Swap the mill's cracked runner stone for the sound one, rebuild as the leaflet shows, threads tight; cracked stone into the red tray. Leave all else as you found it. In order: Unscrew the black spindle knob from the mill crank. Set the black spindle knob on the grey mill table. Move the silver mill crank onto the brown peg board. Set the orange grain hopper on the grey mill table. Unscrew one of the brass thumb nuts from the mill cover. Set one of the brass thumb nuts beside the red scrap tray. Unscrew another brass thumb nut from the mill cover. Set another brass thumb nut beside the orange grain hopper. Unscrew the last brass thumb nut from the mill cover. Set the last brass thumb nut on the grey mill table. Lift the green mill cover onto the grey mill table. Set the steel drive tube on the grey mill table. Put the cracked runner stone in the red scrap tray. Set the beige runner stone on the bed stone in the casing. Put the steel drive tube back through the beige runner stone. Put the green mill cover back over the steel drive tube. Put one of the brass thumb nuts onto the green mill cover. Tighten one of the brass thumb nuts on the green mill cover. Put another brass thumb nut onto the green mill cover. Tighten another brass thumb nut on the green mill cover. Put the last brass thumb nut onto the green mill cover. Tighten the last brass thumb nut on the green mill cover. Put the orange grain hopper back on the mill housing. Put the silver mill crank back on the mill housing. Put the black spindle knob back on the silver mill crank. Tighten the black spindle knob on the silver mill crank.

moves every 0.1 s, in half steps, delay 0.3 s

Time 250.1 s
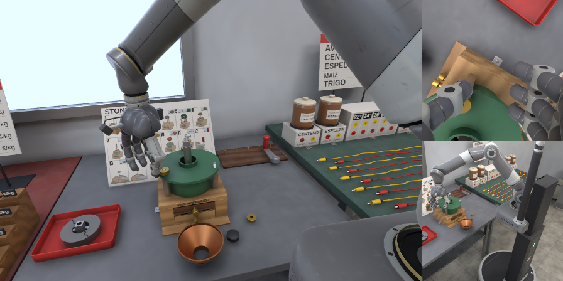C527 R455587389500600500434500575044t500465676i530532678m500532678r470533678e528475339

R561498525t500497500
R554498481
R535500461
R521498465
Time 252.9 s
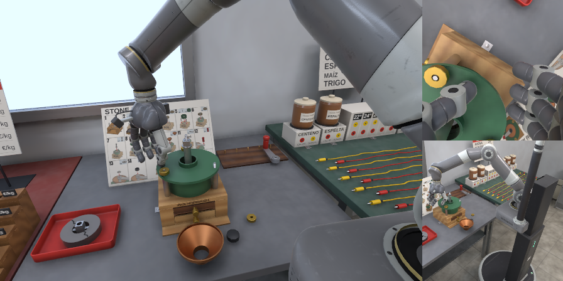C527 R462588398500600500434500575042t500467676i530532678m500532678r470533678e532475343

R507500471t500497501
R499500467t500496501
R488500463t500495501
R477502465
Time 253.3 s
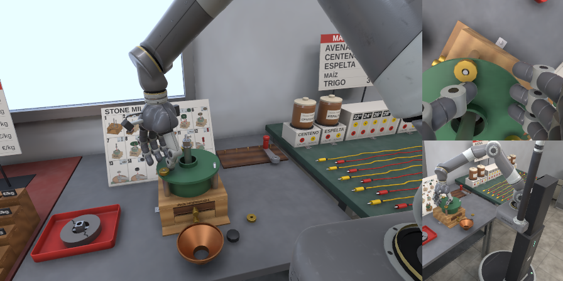C527 R467587392500600501433499574041t500468675i530532678m500532678r470533678e536470338

R466502474
R464502488t500503500
R466500502
R470502514t500506499
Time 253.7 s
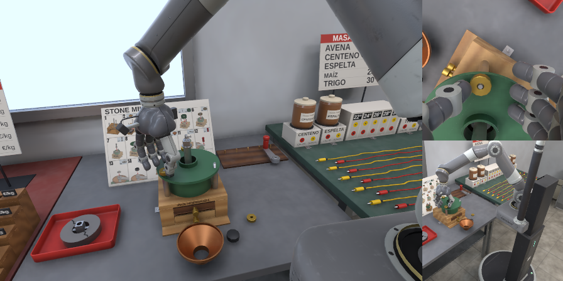C527 R464587385500600500433500574049t500460677i530532678m500532678r470533678e534469336

R471500521t500507499
R474500529t500509499
R472502538t500509499
R481502546t500507499
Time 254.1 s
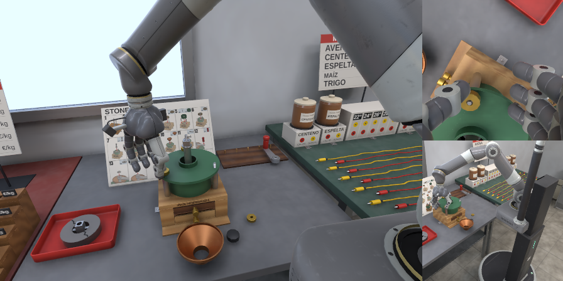C527 R457587386500600500433500575049t500460677i530532678m500532678r470533678e530473338

R516500554t500501500
R552498551t500498500
R561498512t500497500
R550500472
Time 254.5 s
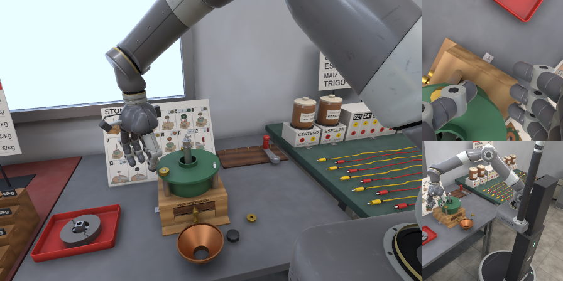C527 R455588396500600500433500575041t500468676i530532678m500532678r470533678e528478342

R530500460
R515498467
R508500472
R499502470
